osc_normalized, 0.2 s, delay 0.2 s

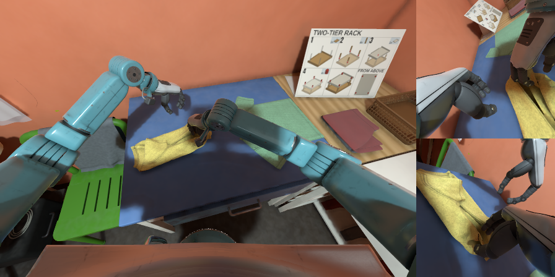R 507 40 828, 0 0 -100, 77 63 1, 36, tips 15 21 124, 21 73 125, 4 73 125. L 598 131 893, 0 0 -100, -70 71 0, 30, tips 15 -24 124, 21 -69 125, 4 -69 125. Base. Head 0 55. Camera 155 0 1315, 57 0 -82, 0 -100 0

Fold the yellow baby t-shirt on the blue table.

[-0.002, -0.002, -0.057, 0.000, 0.000, 0.000, 0.24, 0.000, 0.000, 0.000, 0.000, 0.000, 0.000, 0.000, 0.000, 0.000, 0.000, 0.000, 0.000, 0.000, 0.000, 0.000, 0.38, 0.000, 0.000, 0.000, 0.000, 0.000, 0.000, 0.000, 0.000, 0.000, 0.000, 0.000, 0.000, 0.000, 0.000]
